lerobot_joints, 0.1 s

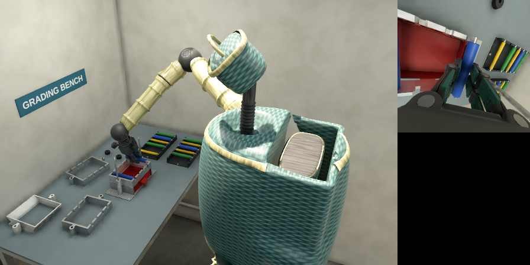R joints 116 32 40 106 91 73 62, 723 -271 115, 2 -42 -91, 5 -90 42, 21. Torso joints 699. Base. Camera -201 869 1084, 38 -78 -50, -90 -43 -1
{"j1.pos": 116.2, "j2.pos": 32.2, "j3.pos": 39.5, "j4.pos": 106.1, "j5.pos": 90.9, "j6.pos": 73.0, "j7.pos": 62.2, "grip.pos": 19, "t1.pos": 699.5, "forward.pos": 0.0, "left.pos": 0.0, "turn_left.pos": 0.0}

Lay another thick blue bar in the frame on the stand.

{"j1.pos": 115.9, "j2.pos": 32.1, "j3.pos": 39.5, "j4.pos": 106.0, "j5.pos": 90.7, "j6.pos": 72.8, "j7.pos": 62.3, "grip.pos": 14, "t1.pos": 699.4, "forward.pos": -0.1, "left.pos": 0.0, "turn_left.pos": 0.0}
